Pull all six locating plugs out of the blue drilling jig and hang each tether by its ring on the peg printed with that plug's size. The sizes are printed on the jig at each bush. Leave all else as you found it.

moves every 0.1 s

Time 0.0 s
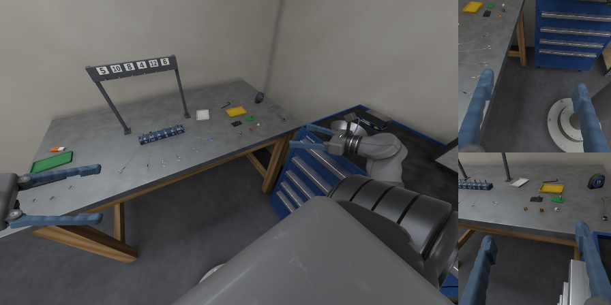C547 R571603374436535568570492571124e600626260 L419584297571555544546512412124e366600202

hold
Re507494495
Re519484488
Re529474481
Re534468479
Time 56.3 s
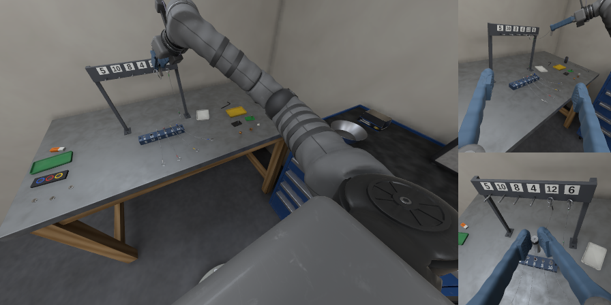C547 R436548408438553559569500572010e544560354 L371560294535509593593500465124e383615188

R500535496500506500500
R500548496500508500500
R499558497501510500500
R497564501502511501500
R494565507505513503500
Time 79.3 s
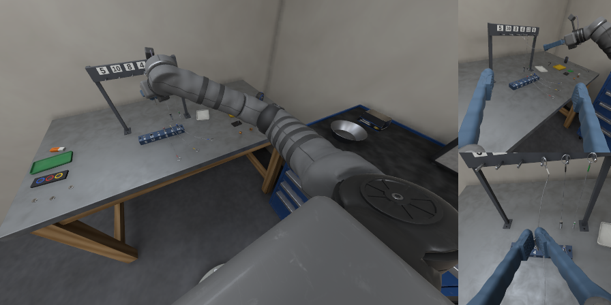C547 R420573398446553566577500564002e532571355 L366560294534509594594500466124e379615189

hold
hold
hold
hold
hold
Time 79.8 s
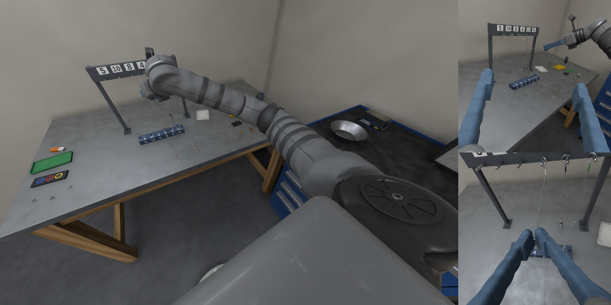C547 R420573398446553566577500564002e532571355 L366560294534509594594500466124e379615189

hold
hold
hold
hold
hold
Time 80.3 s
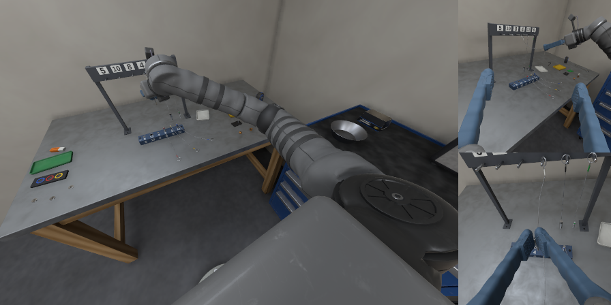C547 R420573398446553566577500564002e532571355 L366560294534509594594500466124e379615189

hold
R499508502500501500500
R498519504
R496535508500502500500
R494548511500502500500
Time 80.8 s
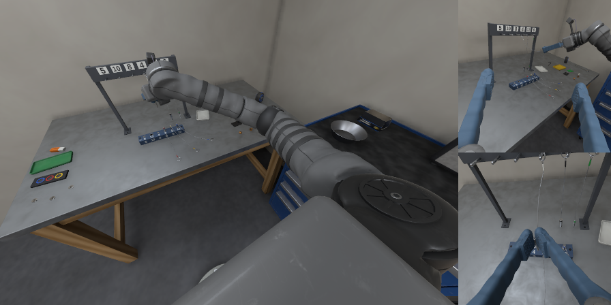C547 R425577398447553567579500562002e537574351 L371560294535509593593500465124e383615188

R492557516500502500500
R490561520
R487560526501501501500
R484558531501501501500
R481552536502501501500
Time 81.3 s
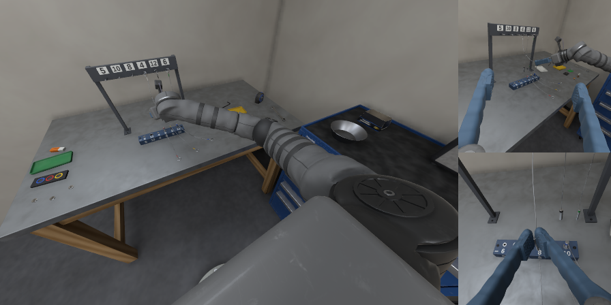C547 R414602409448553567579500561002e529583351 L366560295534509594594500466124e379615189

R480548540
R478541543502501502500
R477535545503501502500
R476528546503501503500
R477523544503501502500
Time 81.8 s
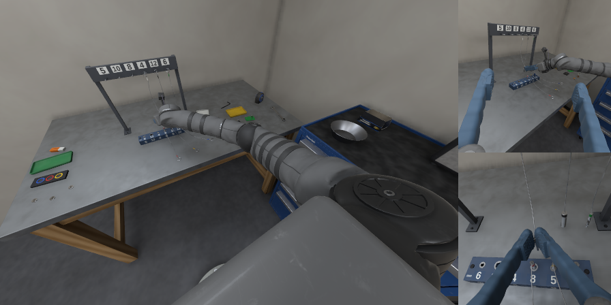C547 R405619426448550569580500560002e514584346 L366560295534509594594500466124e379615189

R482517537503502502500
R487510527
R493505516502501501500
hold
hold
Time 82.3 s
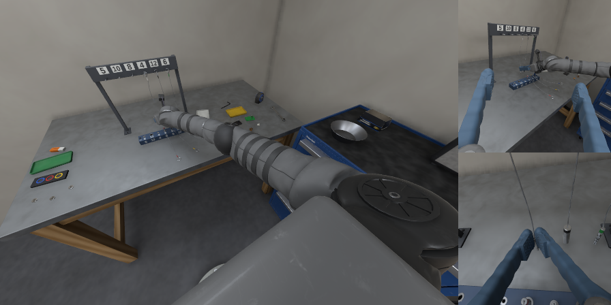C547 R407624436449547572582500558002e503578337 L371560294535509593594500465124e383615188

hold
hold
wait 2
R500500500500500500520
hold
hold
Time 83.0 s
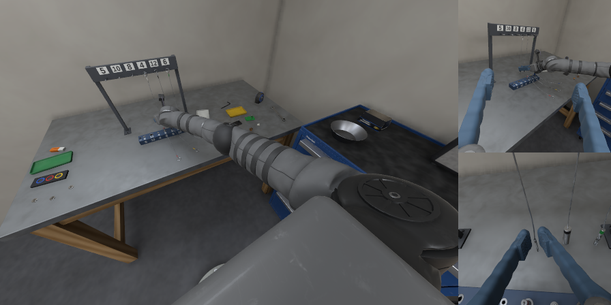C547 R400624437448547572581500559023e497578339 L366560294534509594594500466124e379615189

hold
hold
hold
R502499497
R506496491
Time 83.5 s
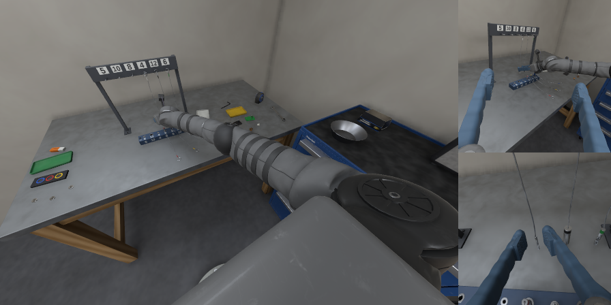C547 R407624436449547572582500558026e503578337 L371560294535509593593500465124e383615188

R512493483
R519488473
R520488463499502499497
R516491456497504498500
R509501459496504498500
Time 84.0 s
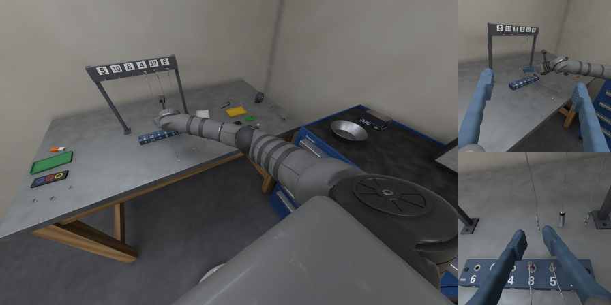C547 R406620424451549572583500556025e515586345 L366560294534509594594500466124e379615189

R503513472496503498500
R502523486
R500524495499501499500
R500519498
hold
